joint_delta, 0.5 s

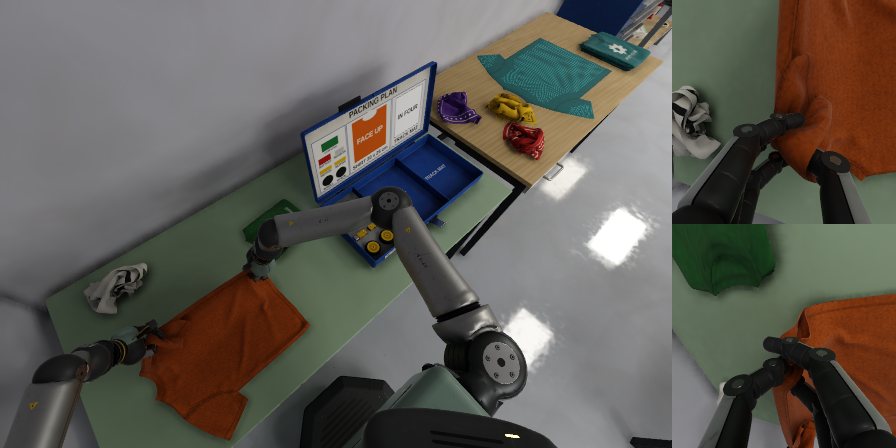R joints 98 19 -111 84 -55 -2 -24, 654 -35 125, 30 20 -93, -95 2 -30, 0, tips 0 2 143, 23 -12 140, 0 18 150, -23 -6 142. L joints 98 53 -110 86 -54 7 125, 658 306 132, 30 -25 -92, -95 -1 -31, 0, tips 0 0 141, 23 12 140, 0 -12 151, -23 12 140. Torso joints 741. Base. Camera 203 31 1053, 39 -35 -85, -64 -77 3

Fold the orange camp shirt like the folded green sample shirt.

R489491495474510502487500t500519487i500500500m500475489r500497498 L486486499473511503490500t500486491i500501500m500525489r500501499 B500500500
